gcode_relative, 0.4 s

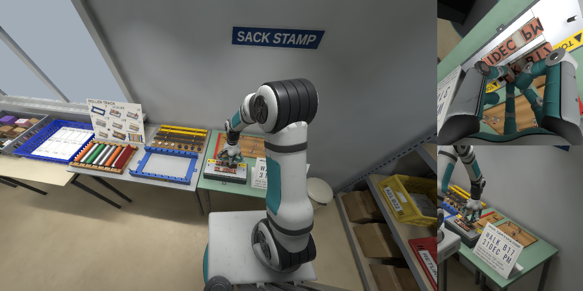R 487 95 110, -17 0 -99, 97 -18 -16, 16, tips 0 -23 146, 26 -9 109, 7 10 147, -7 10 147, -26 -8 108. Base. Camera 18 185 851, 62 -2 -78, -4 -100 0

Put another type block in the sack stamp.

G91 G1 X1.9 Y0.9 Z-9.2 A-0.1 B-0.4 C0.0 S1.4
